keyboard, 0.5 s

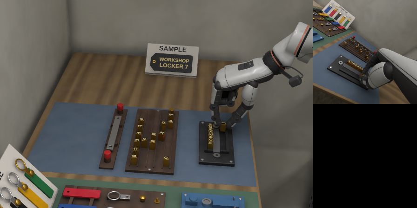R 200 749 1174, -16 99 1, -98 -16 12, 0, tips 21 51 176, 23 81 178, 9 64 89, -14 61 80, -31 60 72. Base. Camera 799, 1 51 86, 100 -3 0

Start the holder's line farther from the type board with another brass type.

> a1 f9 w3 e1 x1 thumb 2 0 0
